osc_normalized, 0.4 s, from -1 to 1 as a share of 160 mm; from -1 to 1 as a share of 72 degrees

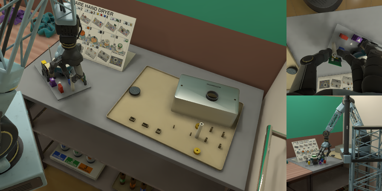R 390 387 950, -3 4 -100, -50 87 5, 10, tips 0 -18 176, 30 95 176, 0 16 178, -30 103 174. Base. Camera 196 -561 1823, 37 59 -72, 89 -44 9

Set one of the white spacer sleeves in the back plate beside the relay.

[0.000, 0.000, 0.000, 0.000, 0.000, 0.000, 0.80, 0.000, -0.036, 0.007, 0.000, 0.015, -0.009, 0.000, 0.042, 0.008, 0.000, -0.018, 0.007, 0.000, 0.000, 0.000]
